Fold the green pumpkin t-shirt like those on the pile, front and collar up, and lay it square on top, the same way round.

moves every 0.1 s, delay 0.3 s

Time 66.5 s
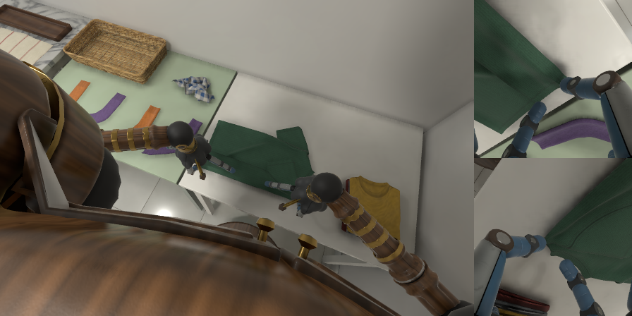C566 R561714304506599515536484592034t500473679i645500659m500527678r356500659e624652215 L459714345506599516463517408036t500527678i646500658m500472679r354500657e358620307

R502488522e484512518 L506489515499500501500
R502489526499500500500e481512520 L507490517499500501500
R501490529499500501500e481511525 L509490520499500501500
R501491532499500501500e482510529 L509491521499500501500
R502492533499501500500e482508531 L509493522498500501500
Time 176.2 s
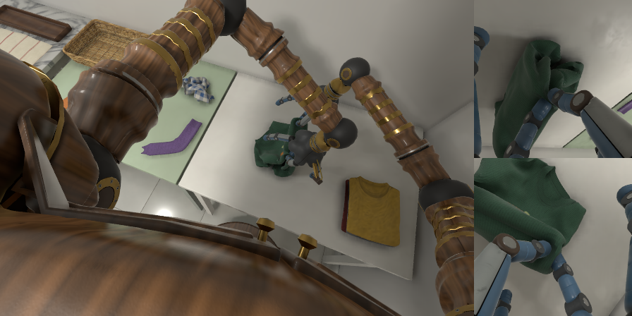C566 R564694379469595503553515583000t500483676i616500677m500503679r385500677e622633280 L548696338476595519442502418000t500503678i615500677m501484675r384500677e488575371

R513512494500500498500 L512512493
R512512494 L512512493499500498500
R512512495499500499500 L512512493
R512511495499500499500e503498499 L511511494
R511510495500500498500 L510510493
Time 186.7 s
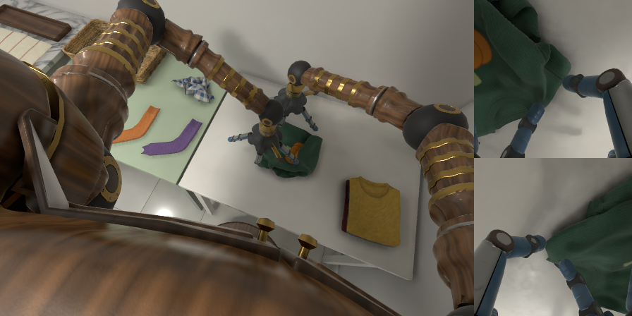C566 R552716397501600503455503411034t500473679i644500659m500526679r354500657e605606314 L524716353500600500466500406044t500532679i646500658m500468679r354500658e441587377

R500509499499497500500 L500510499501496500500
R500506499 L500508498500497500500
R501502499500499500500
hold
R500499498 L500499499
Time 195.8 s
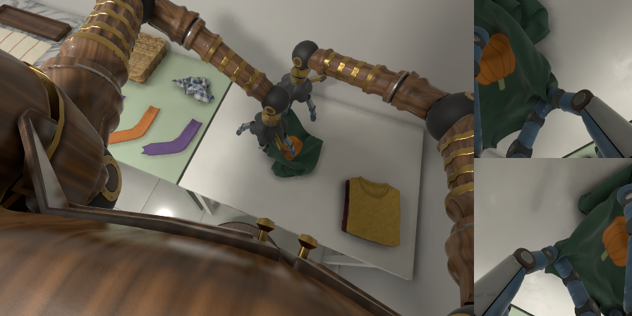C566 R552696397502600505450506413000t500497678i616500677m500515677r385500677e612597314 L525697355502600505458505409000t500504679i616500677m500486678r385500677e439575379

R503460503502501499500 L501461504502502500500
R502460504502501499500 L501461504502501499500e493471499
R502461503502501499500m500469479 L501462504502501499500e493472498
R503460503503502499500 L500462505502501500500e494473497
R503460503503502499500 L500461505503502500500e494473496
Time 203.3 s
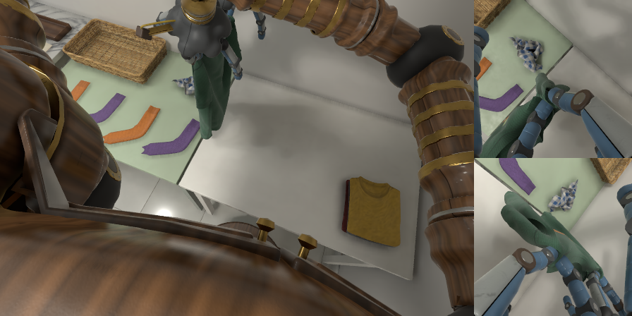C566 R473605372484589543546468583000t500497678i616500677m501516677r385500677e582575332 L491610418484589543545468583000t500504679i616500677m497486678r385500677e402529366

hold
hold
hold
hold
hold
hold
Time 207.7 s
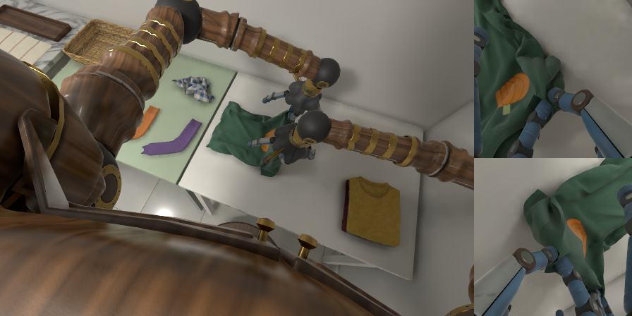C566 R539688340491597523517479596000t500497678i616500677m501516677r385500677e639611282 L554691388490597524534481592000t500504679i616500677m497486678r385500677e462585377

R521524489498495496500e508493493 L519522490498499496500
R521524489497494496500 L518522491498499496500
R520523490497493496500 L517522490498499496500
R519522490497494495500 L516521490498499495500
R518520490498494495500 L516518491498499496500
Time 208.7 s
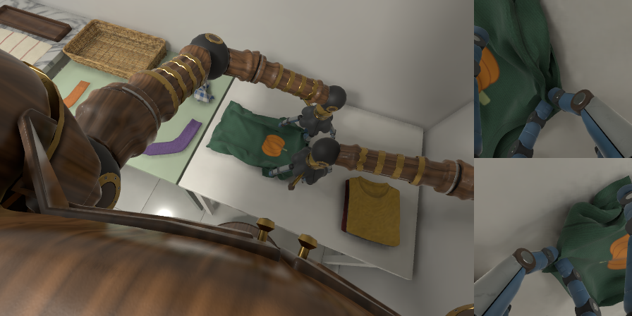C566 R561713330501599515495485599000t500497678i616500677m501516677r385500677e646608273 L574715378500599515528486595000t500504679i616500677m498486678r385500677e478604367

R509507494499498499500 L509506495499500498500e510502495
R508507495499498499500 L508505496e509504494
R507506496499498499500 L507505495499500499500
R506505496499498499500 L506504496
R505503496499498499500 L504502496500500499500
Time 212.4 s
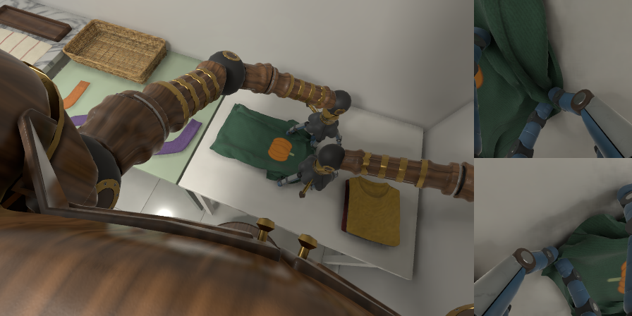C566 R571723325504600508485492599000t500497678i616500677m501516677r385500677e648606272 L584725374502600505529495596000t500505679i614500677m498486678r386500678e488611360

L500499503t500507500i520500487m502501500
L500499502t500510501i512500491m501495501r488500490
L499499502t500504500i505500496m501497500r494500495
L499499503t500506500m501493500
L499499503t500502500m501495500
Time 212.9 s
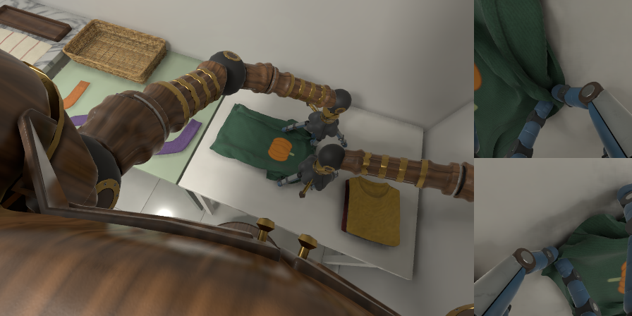C566 R571723325504600508485492599000t500497678i616500677m501516677r385500677e648606272 L584724376502600505529495596007t500513679i641500662m500486679r360500662e488611359

L500499502500500500500t500505500m501492500
L500499502t500503500
L499499502t500506500m500492499
L499499502t500504500
L499499502t500505500m499493499
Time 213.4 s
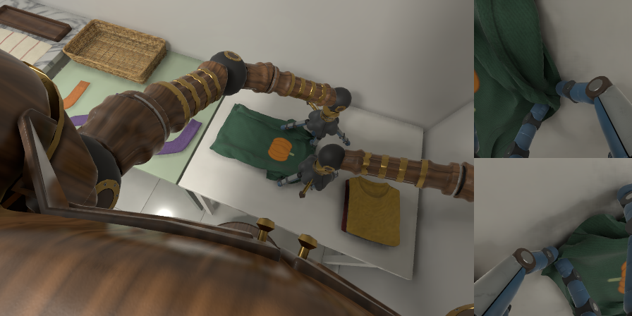C566 R571723325504600508485492599000t500497678i616500677m501516677r385500677e648606272 L585724377502600505529495596022t500520679i646500658m501478679r354500657e489611359

L500499502t500505500m499494500
L500499502t500505500m499494500
L500500502t500506500m500494500
L499500503
L499500503t500505500m500494501
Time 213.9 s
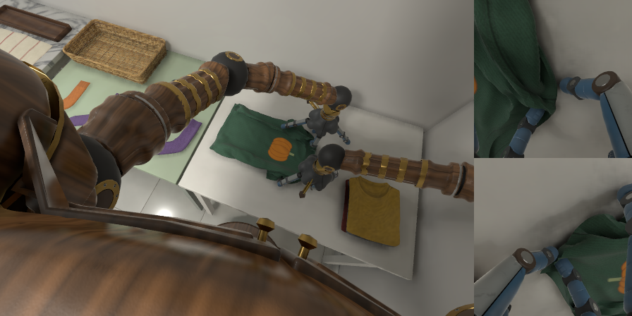C566 R571723325504600508485492599000t500497678i616500677m501516677r385500677e648606272 L585724379502600505529495596041t500528679i646500658m500467678r354500657e490611359

L500500502m500496501
L500500502t500505500m500495501
L499500502
L499500503t500505500m500494501
L500500503m500495501
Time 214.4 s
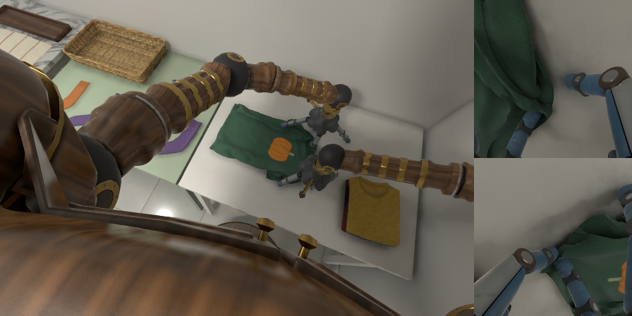C566 R571723325504600508485492599000t500497678i616500677m501516677r385500677e648606272 L586724380502600504529495596056t500536679i646500658m500460678r354500657e491611358

L500500502
Lm500499501
Lm499500501
Lm499501501
Lm499502501
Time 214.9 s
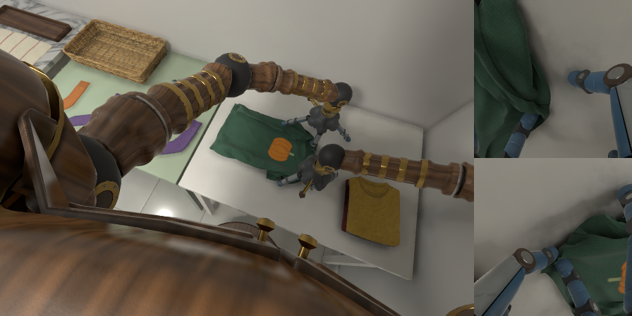C566 R571723325504600508485492599000t500497678i616500677m501516677r385500677e648606272 L586724382502600504529496596068t500542679i646500658m500454679r354500657e492611358

Rt500522484m499469479r499500500 Lm499503500
Rt500513489i507500496m499477485r492500496 Lm499503500
Rt500492500i517500491m499493496r480500489 Lm499503500
Rt500484501i528500482m499506501r478500487
Rt500482502m499509503r479500486 Lm499503500
Rt500487501i511500491m500511504r487500490
Rt500495500i505500496m500505502
Rm500501500
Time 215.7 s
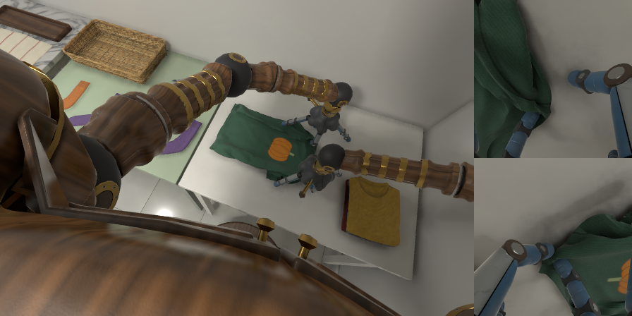C566 R571723325504600508485492599012t500485679i638500664m500517677r364500666e648606272 L586724382502600504529496596065t500542679i646500658m500457679r354500657e492611358

Rt500501500r498500498 Lm500501500
Rr497500497 Lm500500501
Ri502500498
Lm501500501
hold
R499498500 L498500500m501499500
R498491500 L498493500501497500500
R498484500500501501500 L497485499500495500500
R498482500499502501500e504489502 L497481498500494499500m500499500
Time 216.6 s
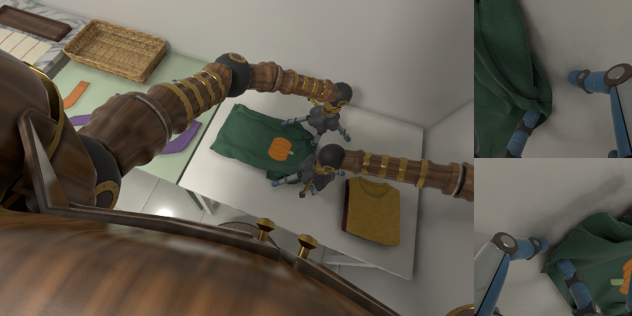C566 R571723325504600508485492599026t500477679i644500659m500523679r356500660e648606272 L587724382502600504529496596062t500542679i646500658m500459679r354500657e492611358

R498482500e502488505 L496481498500494500500
R498484501499501500500 L496483499500494500500
R498487501499502500500 L496486499499494500500
R499490501499502500500 L495489499499492500500
R499492502500502500500 L495490500499489500500
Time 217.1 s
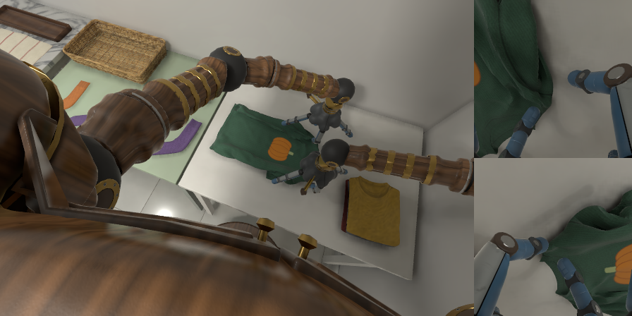C566 R570717325503600508487493599026t500477679i644500659m500523679r356500660e649602272 L586719382502600505521495598064t500542679i646500658m500458679r354500657e489608361

R499493502500502500500 L493492501499487500500
R499493502499502501500t500497500m500502500 L491492502499486500500t500498500m500503500
R499494502499502501500t500493500m500507500 L488493503499486500500t500492500m500509500e493498504
R499495502500503500500 L486493504499486500500t500491500e491497505
R499495502500503500500 L484493505500486500500t500499500i499500501m500502499r502500502
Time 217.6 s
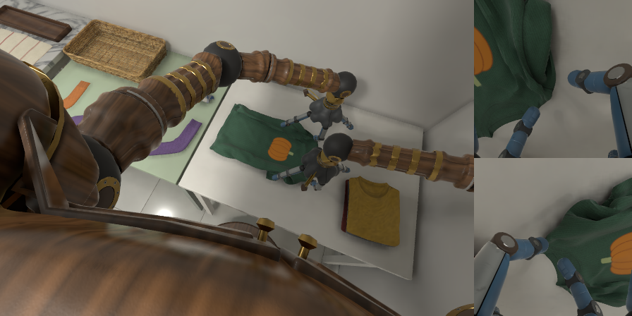C566 R570711326503600506491494599026t500477679i644500659m500523679r356500660e650600272 L583712382501600504502496600064t500542679i646500658m500458679r354500657e485606363

R500495503499502500500 L483493506500486500500t500499500i500500499m500502499r501500500
R501496504499502500500 L482494507499486500500
R500496504500502500500 L481495507499486500500i499500500m500503500r501500501
R500496504500503500500 L481496507499486500500m500502500r501500502
R501496503499503500500 L480496507499485500500t500496500i505500496m500503500r499500499
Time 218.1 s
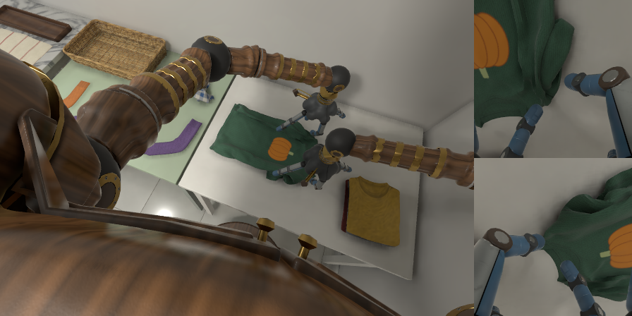C566 R570708328502600505495495600039t500471679i644500659m500529679r356500660e650599272 L577709384501600503478497597051t500535679i646500658m500465679r355500658e477606366

R501497504499502500500 L479496507499485500500t500499500m500501500r501500500e485500504
R500498505500502500500 L480497507499486500500t500499500i504500496
R500499504500503500500 L480498507499486500500i503500497r496500496
R501499504500503501500 L480499507499485500500t500499500i502500498m500501500r495500496
R502499505500503501500e499498503 L480499507500485500500i503500497r495500496
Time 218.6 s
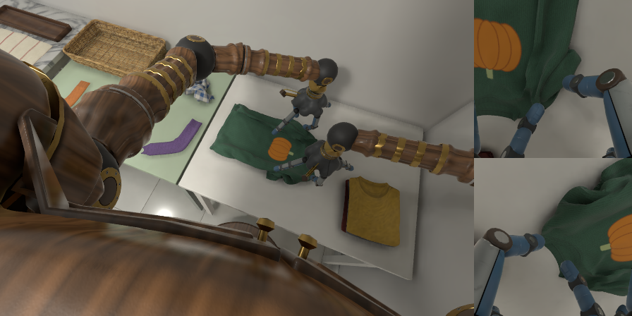C566 R572706330502600504500496600040t500470679i644500659m500530679r356500660e650598273 L566706389500600502449499586043t500532679i642500661m500468678r358500661e467606369

R502499506499503500500e498498505 L479499506500484500500i503500498r497500497
R502499506499503500500e497501505 L478499507500483500500t500499500i505500496r497500497
R502500507500504500500 L477499507500483500500i504500496r498500498
R504500508500504500500 L476499507500483500500t500499500i503500497m500501500r497500498
R504499508500504500500 L476499507500483500500i501500499r499500500e483503499
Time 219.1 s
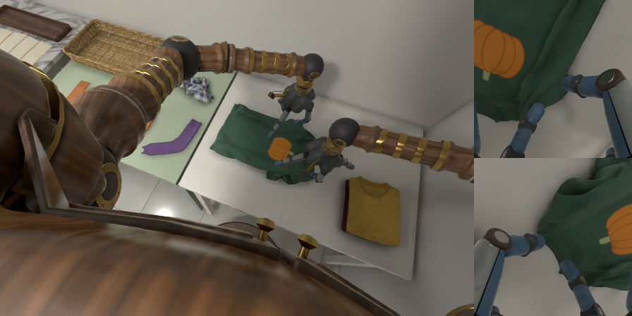C566 R573706333501600503506497600040t500470679i644500659m500530679r356500660e650598273 L556706393500600501427500568042t500531679i641500662m500469678r357500660e457608370

R504499509500503500500 L475500507499483500500i502500498r502500502e484502499
R504500509499503500500 L475500507499483500500t500499500i503500497r501500500
R504500510499504500500 L475500508500483500500i503500498r501500501
R505499510500504500500 L474500508500483500500
R505499510500504500500 L475499508500483500500i504500496r496500496
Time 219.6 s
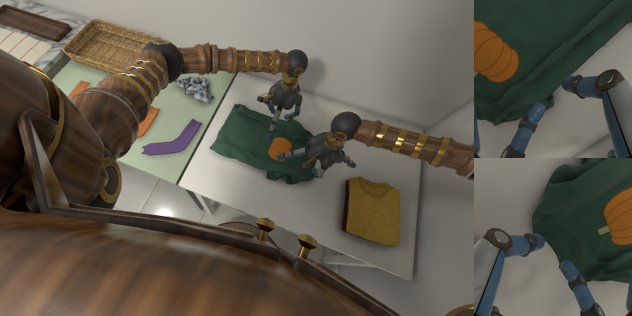C566 R575706338501600502513498599040t500470679i644500659m500530679r356500660e650599274 L543706397500600501408500540040t500530679i642500661m500470678r355500658e445611369

R505500510500504500500 L475499507500483500500r497500497
R504500510500503500500 L476500506500483501500r497500497e485503497
R504500510500503500500 L476500506500483501500r496500496e486502497
R505500510500504500500 L477499507500483500500e486504496
R505500510500504500500 L478500506500483500500e486504495
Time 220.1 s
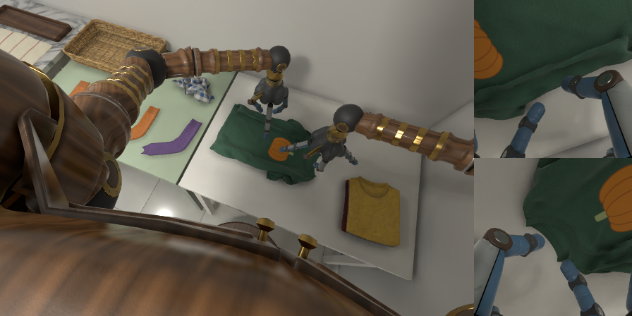C566 R578707344500600501520499598040t500470679i644500659m500530679r356500660e649600275 L530706402501600501400501508040t500529679i645500658m500470678r357500660e433614367

R504500509500504500500 L479500505500483500500r497500497
R504500509500504500500 L480500505500483500500
R504501509500503500500e497500505 L481501505500483500500
R504501508500503500500e496500506 L481502505500483500500r497500497
R505502509500503500500e496501505 L481503505500483500500
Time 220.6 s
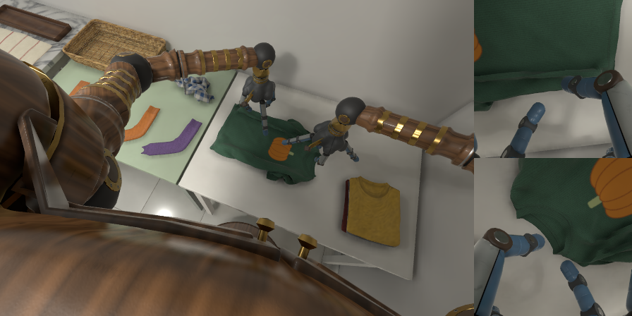C566 R581707349500600500526500597040t500470679i644500659m500530679r356500660e647600277 L519706405500600501402500479040t500529679i646500657m500470678r357500660e423616364

R504503509501503500500e496503505 L482504504500483500500
R504503509501504500500 L483505504500483500500r497500497
R504503508500504500500 L484506504500483500500
R505503509500503500500 L483506504500483500500r497500497
R504504509500503500500 L484507503500484500500r497500497
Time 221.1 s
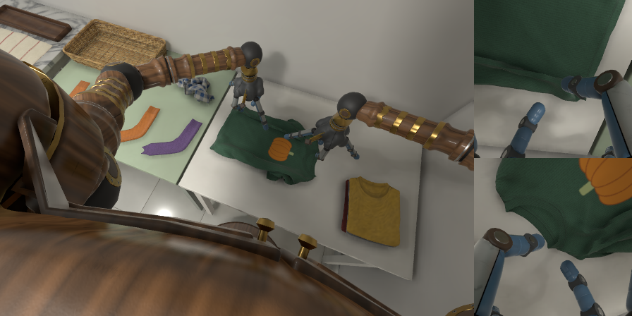C566 R584708355500600500533500594040t500470679i644500659m500530679r356500660e646601279 L508708408500600501416501445040t500529679i646500657m500470678r359500662e416620359

R504505509501504500500 L484507504500484501500r497500497
R504505509501504500500 L484507504500483501500r497500497e497505495
R504505509500503500500 L485508502501483500500e497506494
R504504508500503500500 L486507502501484500500r495500496e497507493
R503502504 L492504501500490500500
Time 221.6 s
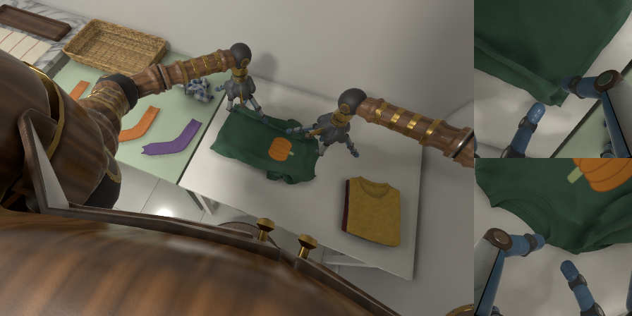C566 R586710360500600500539501592040t500470679i644500659m500530679r356500660e644603281 L500711411500600500436501424040t500529679i646500657m500470678r361500664e412625355

R501500501 Lr494500495
L500499499r495500496
Lr496500496
hold
hold
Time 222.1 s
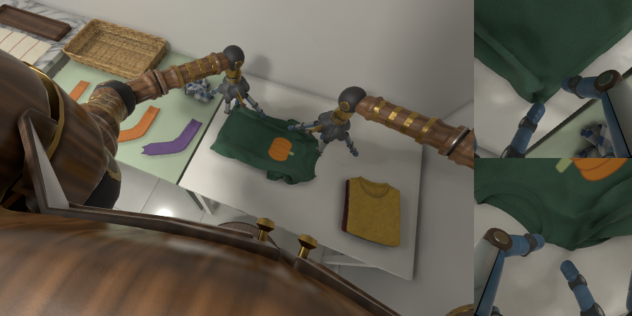C566 R588713364499600500543501590040t500470679i644500659m500530679r356500660e642604283 L494715413500600500457500410040t500529679i646500657m500470678r359500662e410628351

L501499498
R501499499
hold
hold
hold
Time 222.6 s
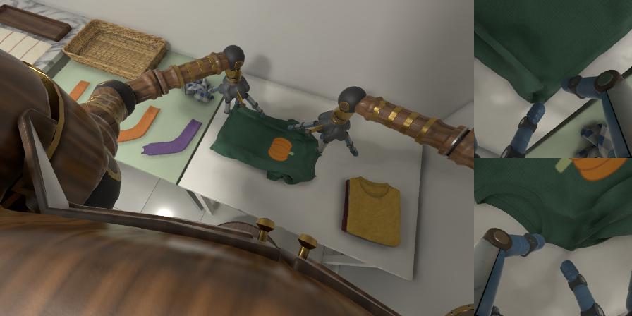C566 R588713364499600500543500590040t500470679i644500659m500530679r356500660e642604283 L494715413500600500457500410040t500529679i646500657m500470678r355500658e410628352

R499502499500499499500t500501500m500499500 L500500500500497500500
R499505500500498499500 L501501500500493500500
R498507501500496500500 L501503500500490500500
R498509501500495500500 L501505501500488500500
R499511501500495500500 L501506501500488500500
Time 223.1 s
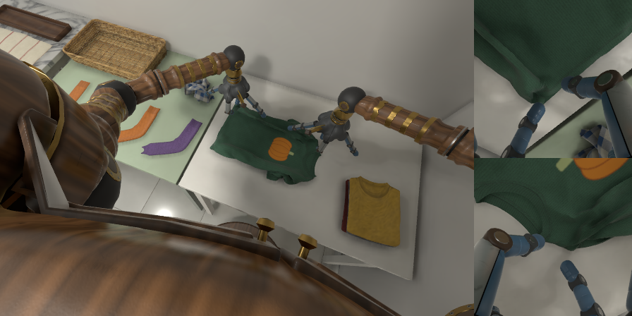C566 R588714364500600500542500591039t500471679i644500659m500529679r356500660e642604283 L494715413500600500460500408040t500529679i646500657m500470678r354500658e410628352

R499511501500496500500e493503507 L501508500500489500500
R498511501501496500500 L501509500501492500500
R499510501501496500500 L501510501501496500500
R499509500500497500500 L500509500
R499506499 L500507499500499500500
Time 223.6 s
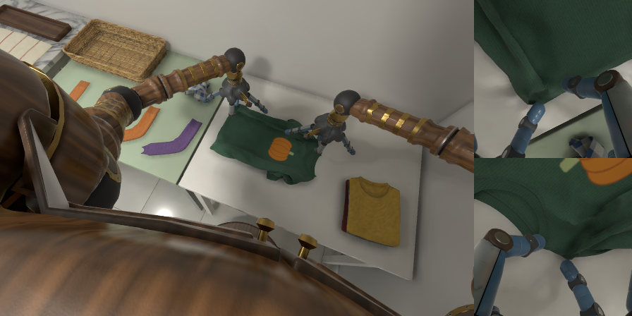C566 R587719365500600499535500594038t500471679i644500659m500529679r356500660e639606285 L495719413500600500480500402040t500529679i646500657m500470678r354500658e413631350

R500503499 L500504499
hold
R500499499
hold
hold
